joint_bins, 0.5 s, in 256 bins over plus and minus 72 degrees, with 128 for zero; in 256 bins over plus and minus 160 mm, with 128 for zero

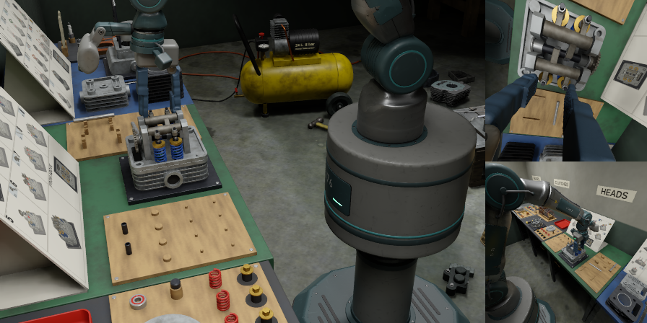R joints 5 21 102 2 50 84, 580 -43 119, 13 1 -99, 99 1 13, 49. Torso joints 53. Base. Camera 668 1071 635, -22 -83 -51, -96 27 -4

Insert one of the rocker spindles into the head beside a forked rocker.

127 126 124 124 134 129 42 128 128 128 128
